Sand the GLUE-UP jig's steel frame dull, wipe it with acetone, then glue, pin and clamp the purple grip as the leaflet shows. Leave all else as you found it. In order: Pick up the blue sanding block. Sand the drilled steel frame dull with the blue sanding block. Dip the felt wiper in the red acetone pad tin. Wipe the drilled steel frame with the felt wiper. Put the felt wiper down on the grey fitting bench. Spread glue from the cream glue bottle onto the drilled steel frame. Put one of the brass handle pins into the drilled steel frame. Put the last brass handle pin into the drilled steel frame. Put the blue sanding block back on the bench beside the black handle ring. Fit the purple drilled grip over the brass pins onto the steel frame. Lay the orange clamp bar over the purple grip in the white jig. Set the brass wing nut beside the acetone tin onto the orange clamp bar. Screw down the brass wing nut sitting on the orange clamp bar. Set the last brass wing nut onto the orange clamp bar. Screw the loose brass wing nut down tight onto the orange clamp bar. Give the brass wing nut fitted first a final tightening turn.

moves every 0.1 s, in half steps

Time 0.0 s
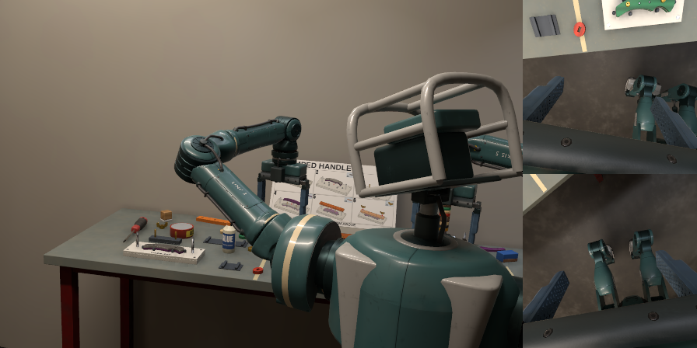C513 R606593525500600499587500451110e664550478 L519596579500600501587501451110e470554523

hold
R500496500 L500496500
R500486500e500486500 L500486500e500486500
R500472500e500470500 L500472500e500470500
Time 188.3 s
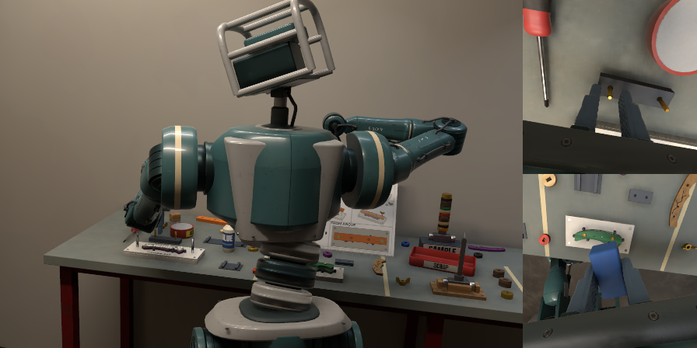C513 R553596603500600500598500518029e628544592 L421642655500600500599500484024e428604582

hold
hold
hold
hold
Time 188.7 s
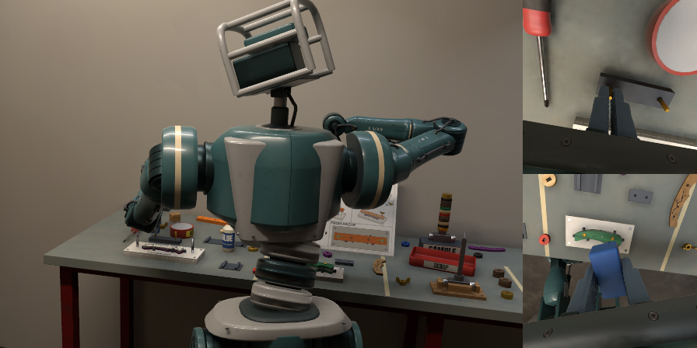C513 R553596603500600500598500518029e628544592 L421642655500600500599500484005e428604582

hold
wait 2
L500472500
L500448492
L504452462
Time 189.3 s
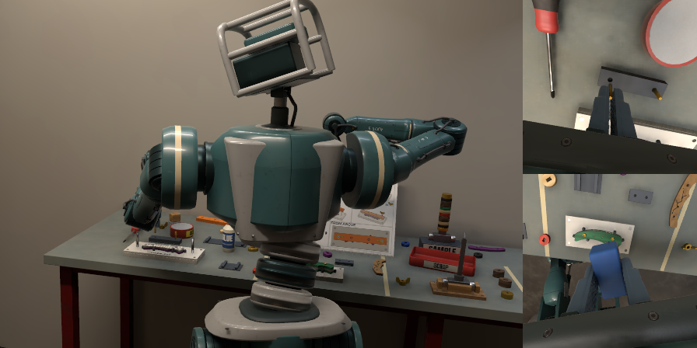C513 R553596603500600500598500518029e628544592 L421635653500600500599500484005e428603583

L508468432500500498500e435518448
L511482411e394504426
L514492397496502498500e399496418
L516496407e428494430
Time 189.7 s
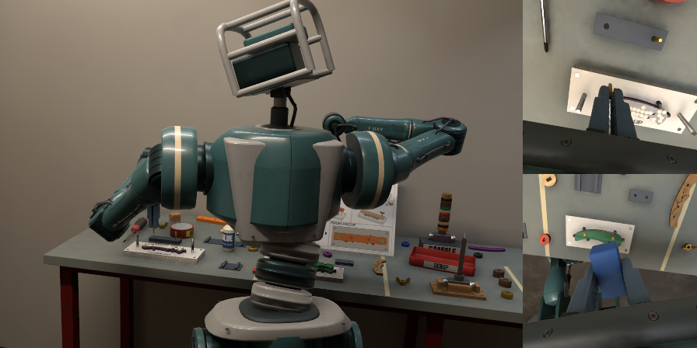C513 R553596603500600500598500518029e628544592 L423631637499600501599501483005e410605568

L510496426e451494445
L507500458e476498470
L503502486
hold
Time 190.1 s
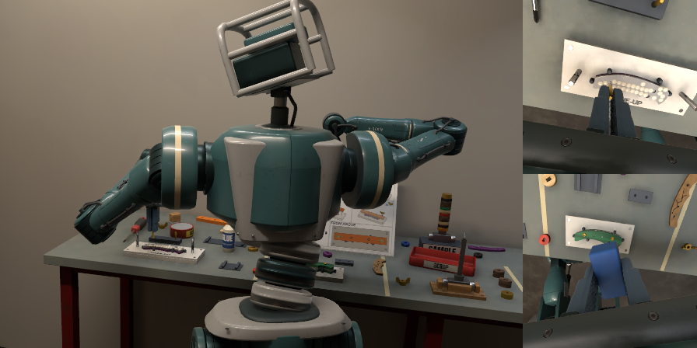C513 R553596603500600500598500518029e628544592 L424630627500600500599500483005e404605561

hold
hold
hold
L502516500e492496494
L506530498e487492489
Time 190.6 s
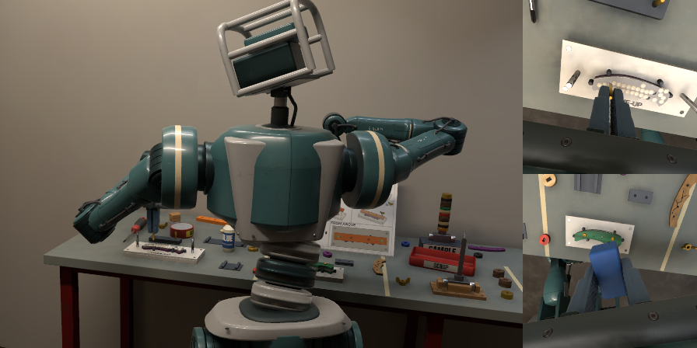C513 R553596603500600500598500518029e628544592 L425633626500600500599500483005e403604560

L504526498e487492491
L502518500e490494493
L500514500e492494496
L500516500e492494496
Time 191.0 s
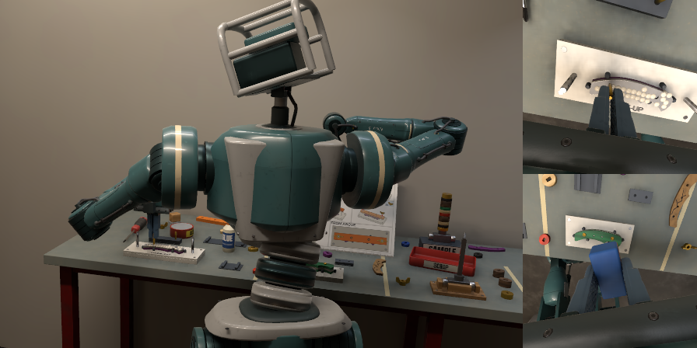C513 R553596603500600500598500518029e627544592 L425635626500600500599500483005e401602559

hold
hold
L500506498
L498498496e492490498
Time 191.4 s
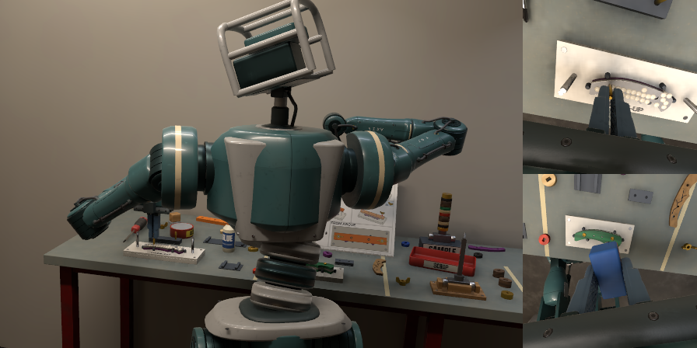C513 R553596603500600500598500518029e628544592 L425635626500600500599500483005e400602559

L498500496e488486497
L500506498e490490497
L502510498e492492498
L500512500e494492498
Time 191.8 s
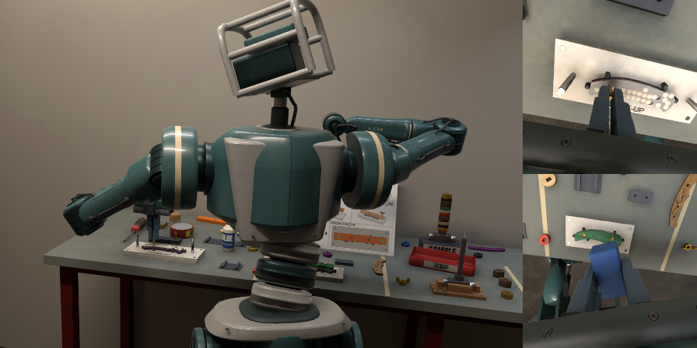C513 R553596603500600500598500518029e628544592 L425637626500600500599500483005e398599559

hold
hold
hold
hold
L500508500
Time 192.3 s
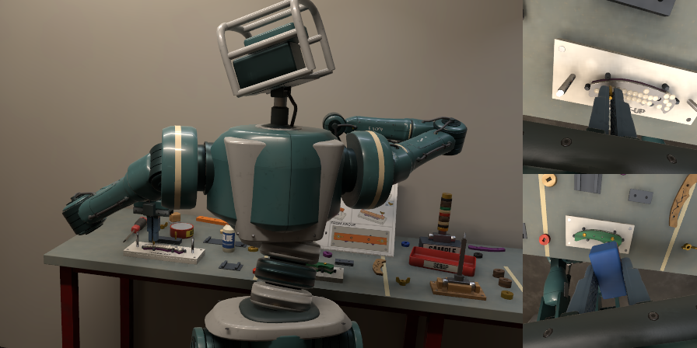C513 R553596603500600500598500518029e628544592 L425637626500600500599500483005e398599558

L500514500
L500516498
L500514498500500500518
L500510500
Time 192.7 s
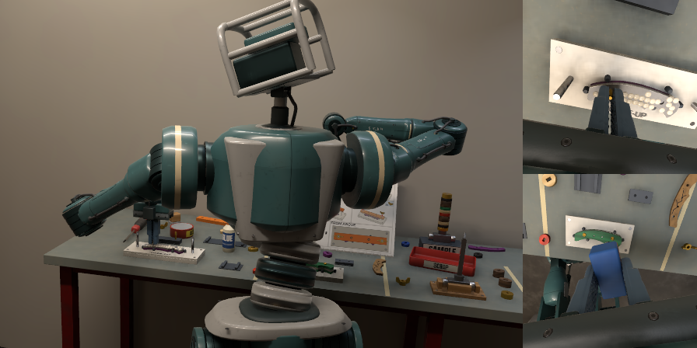C513 R553596603500600500598500518029e627544592 L425640626500600500599500483005e398600558

hold
hold
hold
hold
hold
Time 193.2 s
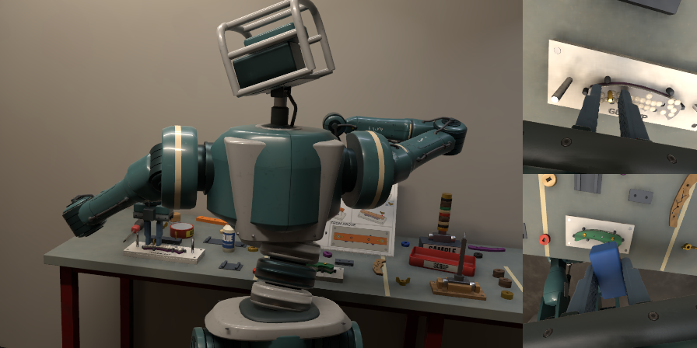C513 R553596603500600500598500518029e628544592 L425641626500600500599500483023e398600558

L502476502
L507456510e495476520
L522466539e509472545
L534484568
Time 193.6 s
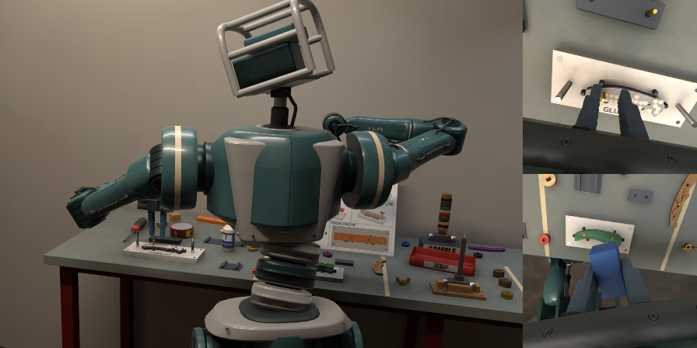C513 R553596603500600500598500518029e627544592 L427635630500600500599500483023e398596563

L543492585
L541494587
L536496574
L529496558
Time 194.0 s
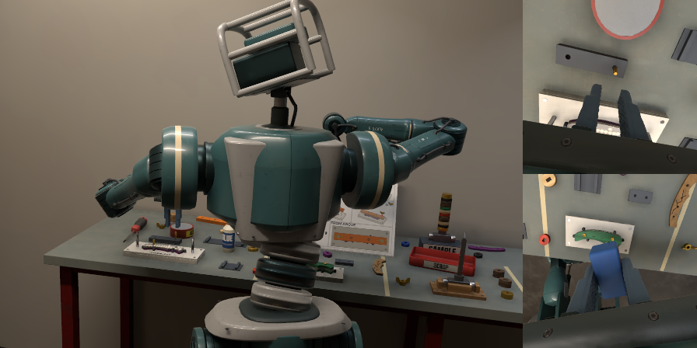C513 R553596603500600500598500518029e627544592 L436633648500600499599500483023e411593579

L516498533
hold
hold
hold
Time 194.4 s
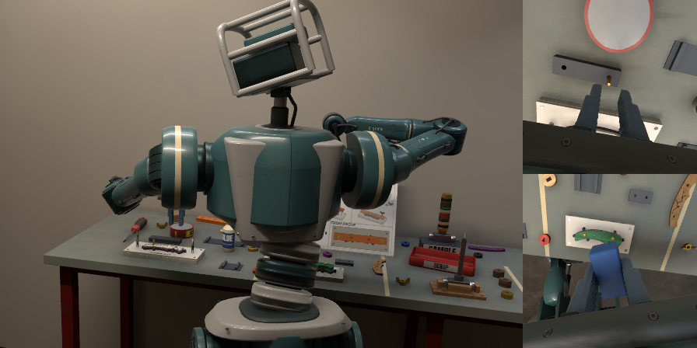C513 R553596603500600500598500518029e627544592 L438633652500600500599500483023e415592582

L498520502
L498538504
L498542502
L500534500
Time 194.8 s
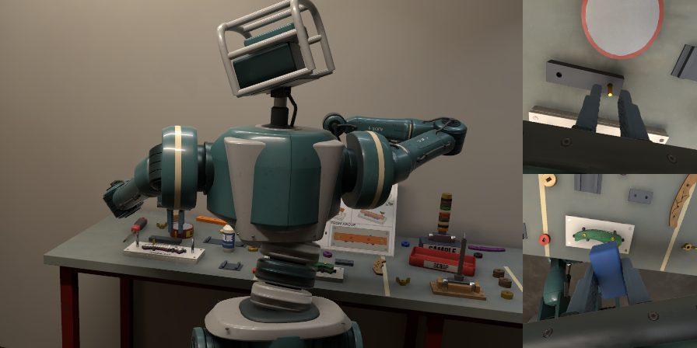C513 R553596603500600500598500518029e628544592 L437640652500600500599500483023e416594582

L500520500
hold
hold
L500500498500500500478
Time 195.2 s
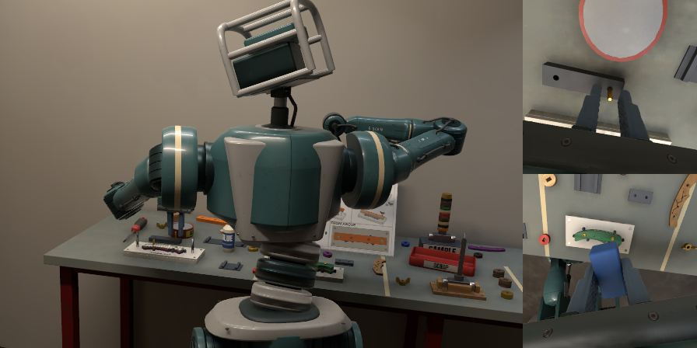C513 R553596603500600500598500518029e628544592 L437642652500600500599500483023e416595581

hold
hold
hold
hold
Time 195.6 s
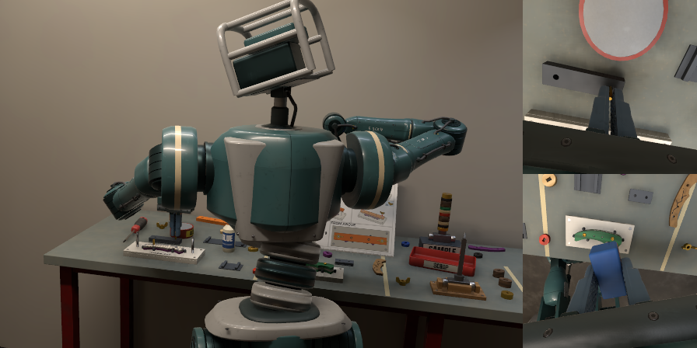C513 R553596603500600500598500518029e628544592 L437642652500600500599500483005e416595581

hold
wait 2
L500472500
L500448492
L506452460
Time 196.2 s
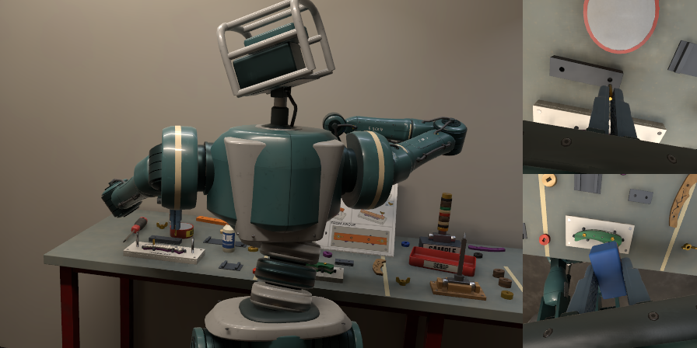C513 R553596603500600500598500518029e628544592 L438635650500600500599500483005e415594581

L512470427e454506459
L514484407e439496446
L516490399e435484444
L516494407e449488451
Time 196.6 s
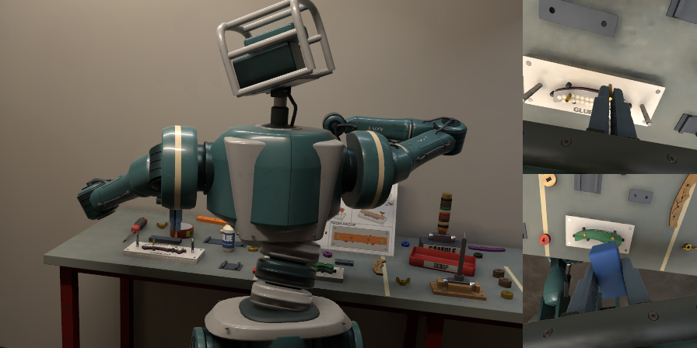C513 R553596603500600500598500518029e628544592 L441631633499600501599501483005e402593571

L513498423e466498460
L509500456
L503500486
hold
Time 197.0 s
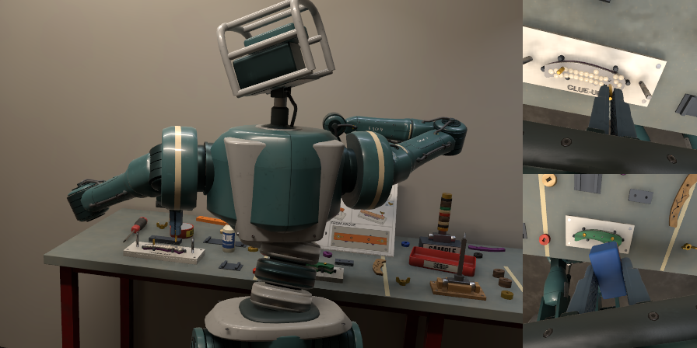C513 R553596603500600500598500518029e628544592 L442631623500600500599500483005e398592565

hold
L498514504
L498528508
L498528506
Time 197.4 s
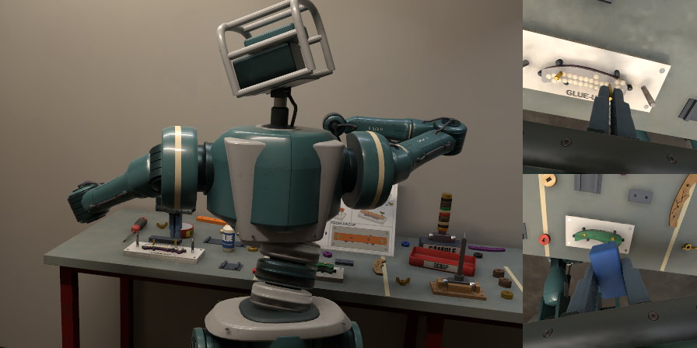C513 R553596603500600500598500518029e628544592 L442635624500600500599500483005e398593565

L500518502
L500514498
L500516498
hold
hold
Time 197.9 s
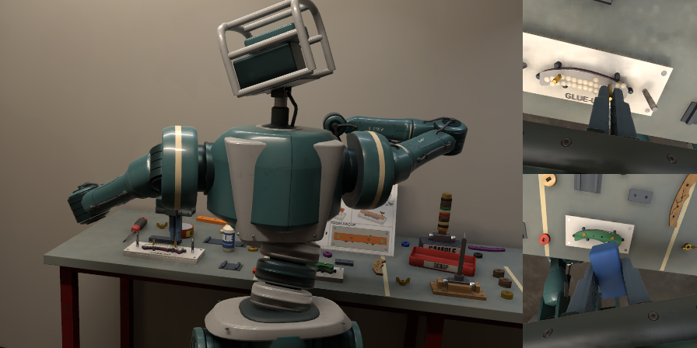C513 R553596603500600500598500518029e627544592 L442636624499600501599501483005e398594564

L500506498
L498498496
L498500496
L500506498
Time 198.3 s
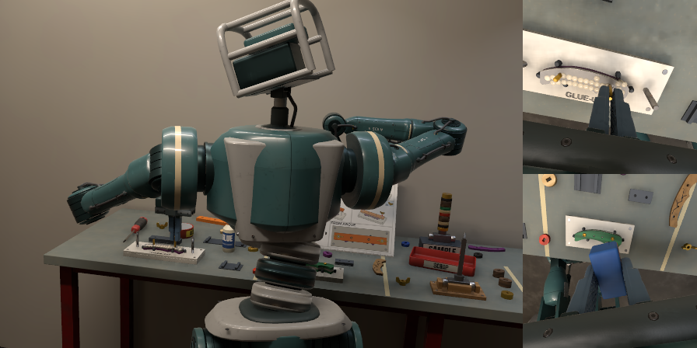C513 R553596603500600500598500518029e628544592 L442636623500600500599500483005e398594564

L502510498
L502516498
hold
L500516498498500498500
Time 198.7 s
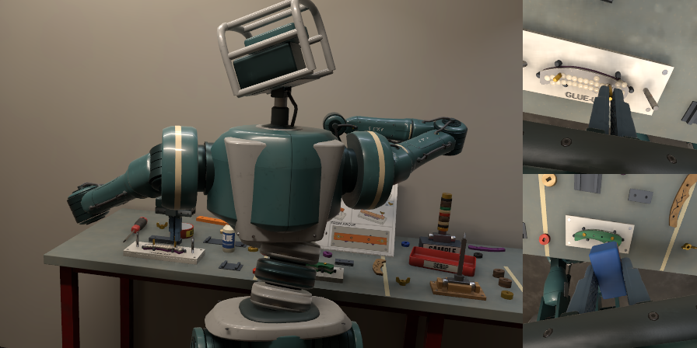C513 R553596603500600500598500518029e627544592 L442636623499600501599501483005e398594564

hold
hold
L502506500
L502498504
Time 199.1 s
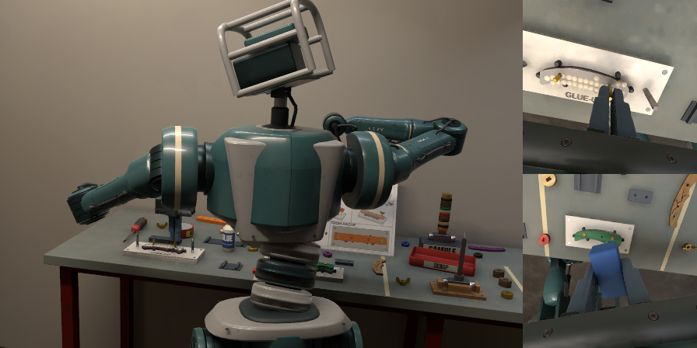C513 R553596603500600500598500518029e628544592 L442636623500600500599500484005e398594564

L502500504
L502506502
L500510502
L500514502
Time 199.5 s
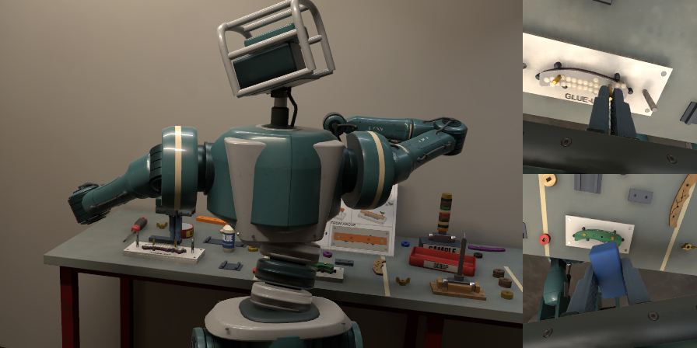C513 R553596603500600500598500518029e628544592 L442636624500600500599500483005e399594565

L500516500
hold
hold
L500504498
L502498496
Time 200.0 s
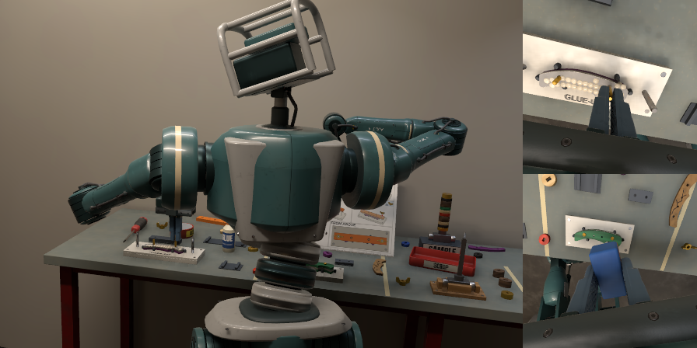C513 R553596603500600500598500518029e628544592 L442636624500600501599500483005e399594565

L502500496
L502504498
L500510498
L500514498
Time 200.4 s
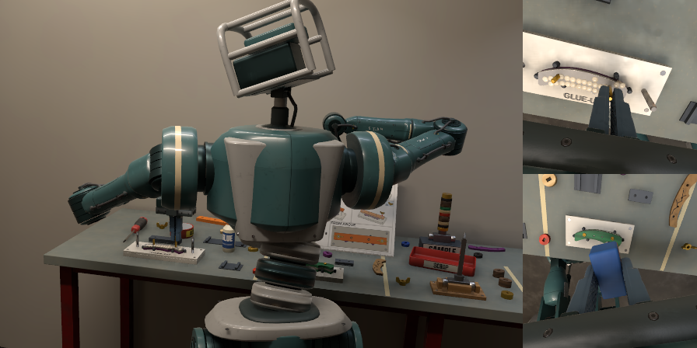C513 R553596603500600500598500518029e627544592 L442636624500600500599500484005e399594564

hold
hold
L498504500
L496496500
L494500500
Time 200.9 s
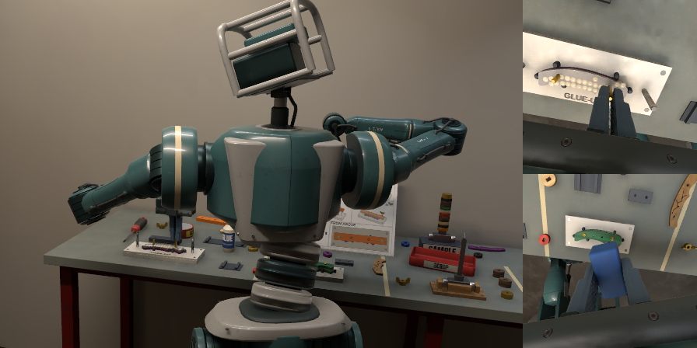C513 R553596603500600500598500518029e628544592 L442636624500600500599500483005e398594564

L496506500
L498510500
L500514500
hold
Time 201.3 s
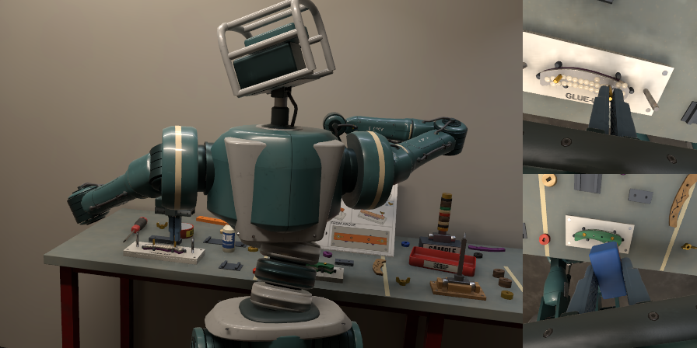C513 R553596603500600500598500518029e628544592 L442636624500600500599500483005e398594564

hold
L500502500
L498490500
L498478500
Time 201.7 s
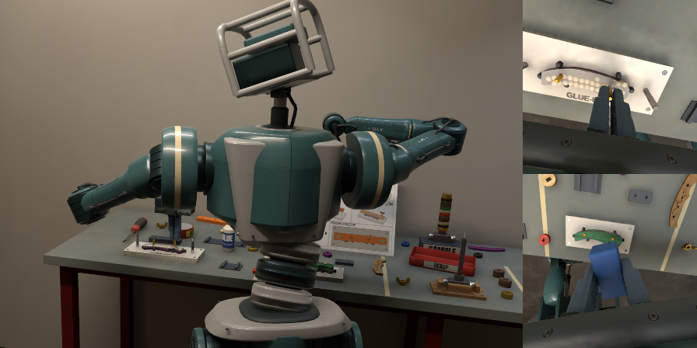C513 R553596603500600500598500518029e628544592 L441634624500600500599500483005e398594564

L500472500
L502484500
hold
L500498500
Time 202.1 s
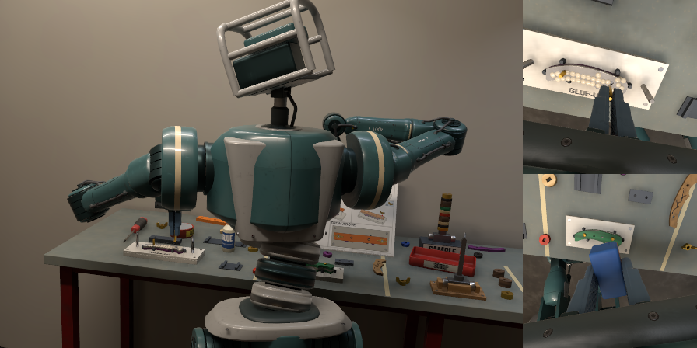C513 R553596603500600500598500518029e628544592 L442631624500600500599500484005e398593565

hold
hold
hold
L502514498
L504526498
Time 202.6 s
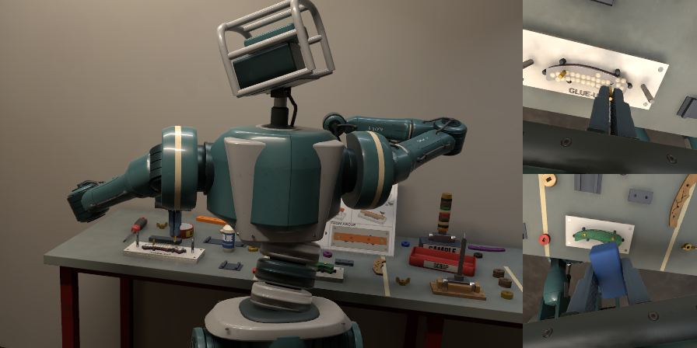C513 R553596603500600500598500518029e628544592 L442632623500600500599500483005e398593565

L504524498
L502518500
L500514500
L500512500
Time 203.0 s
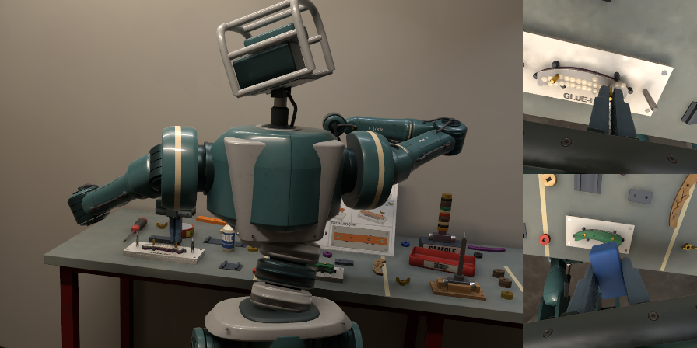C513 R553596603500600500598500518029e628544592 L442637623500600500599500483005e399595564

hold
L500502500
hold
hold
L500506500
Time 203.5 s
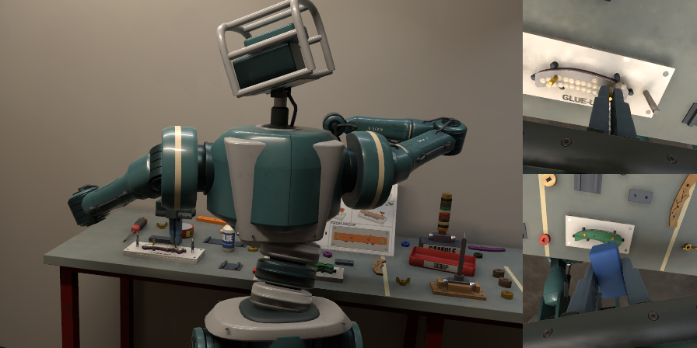C513 R553596603500600500598500518029e628544592 L442638623500600500599500483005e399595564

L500514500
L500518500
L500514500500500500518
L500508500
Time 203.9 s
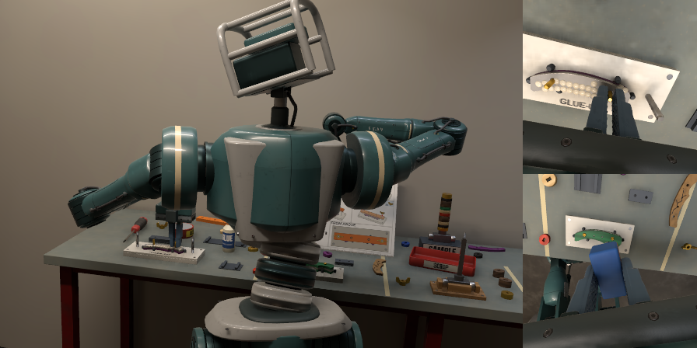C513 R553596603500600500598500518029e628544592 L442641623500600500599500484013e399596563

hold
hold
hold
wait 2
L500470498
